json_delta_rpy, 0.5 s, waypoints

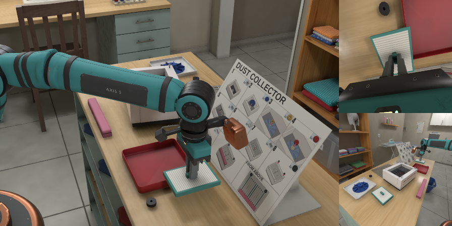R 469 -722 77, 0 1 -100, 40 92 1, 11. Camera -144 -1240 775, 60 59 -54, 70 -71 1

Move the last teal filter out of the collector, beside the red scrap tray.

{"arm": {"position": {"x": -12.0, "y": -20.1, "z": -49.0}, "rotation": {"roll": -0.7, "pitch": 0.0, "yaw": 0.4}, "grip": 0.00}}
